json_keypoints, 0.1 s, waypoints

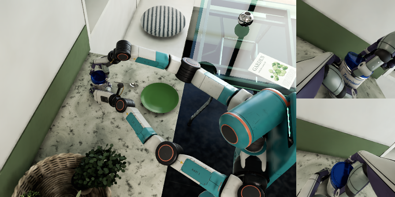R 785 -281 123, 11 29 -95, 93 -37 0, 78, tips 14 1 123, 24 94 122, 6 93 123, -8 30 73, -17 31 64. L 783 -273 63, 38 -86 -34, -92 -40 0, 71, tips 15 -4 123, 21 -90 122, 4 -89 123, -13 -88 120, -28 -88 105. Camera 358 608 1210, 12 -60 -80, -97 -23 3
{"right": {"points": [771.4, -315.1, 237.1, 739.4, -262.5, 123.1, 830.1, -298.9, 122.8], "thumb": [14.0, 0.5, 122.7], "index": [24.0, 94.0, 121.9], "middle": [6.2, 92.6, 123.0], "ring": [-8.4, 30.1, 72.9], "little": [-16.9, 30.9, 64.2]}, "left": {"points": [737.9, -169.6, 104.3, 741.9, -291.1, 63.4, 824.9, -254.6, 63.6], "thumb": [15.3, -4.0, 122.8], "index": [20.6, -90.5, 122.5], "middle": [3.7, -89.0, 123.1], "ring": [-12.9, -87.7, 119.6], "little": [-27.8, -87.9, 104.7]}}

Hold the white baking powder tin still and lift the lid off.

{"right": {"points": [771.4, -315.3, 239.0, 746.1, -265.5, 124.9, 823.6, -296.7, 124.7], "thumb": [19.5, 57.4, 106.1], "index": [21.9, 64.5, 122.8], "middle": [5.3, 61.9, 116.9], "ring": [-8.3, 29.0, 68.4], "little": [-16.3, 30.2, 60.1]}, "left": {"points": [738.5, -169.8, 100.5, 748.8, -288.3, 59.4, 818.3, -257.9, 59.4], "thumb": [19.3, -58.6, 105.4], "index": [19.8, -60.6, 122.5], "middle": [4.3, -71.5, 120.6], "ring": [-12.6, -81.5, 119.6], "little": [-27.8, -85.0, 105.6]}}
